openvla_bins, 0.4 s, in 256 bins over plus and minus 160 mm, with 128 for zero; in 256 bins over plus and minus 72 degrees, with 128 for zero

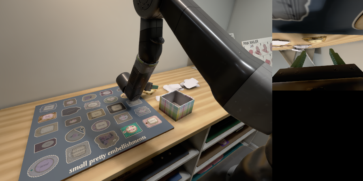R 88 -33 793, 61 3 79, -74 -31 59, 74. Base. Camera 403, -1 -87 -49

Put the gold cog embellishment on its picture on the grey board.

124 130 123 92 113 156 161 128 128 128
